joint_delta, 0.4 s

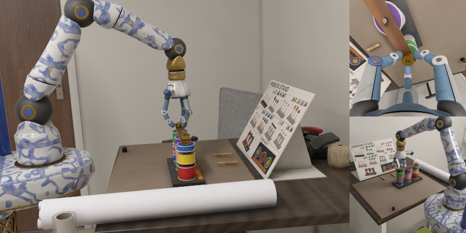R joints 22 25 20 97 -10 60 -106, 525 -56 162, 1 -1 -100, -30 95 -1, 30, tips 0 -22 147, 21 12 147, -20 11 147. Torso joints 528. Base. Camera 68 -1286 449, 33 92 -20, 94 -35 -5

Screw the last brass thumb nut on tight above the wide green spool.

R516502520500491500404494t500503499i495498498m505498498 B500500500
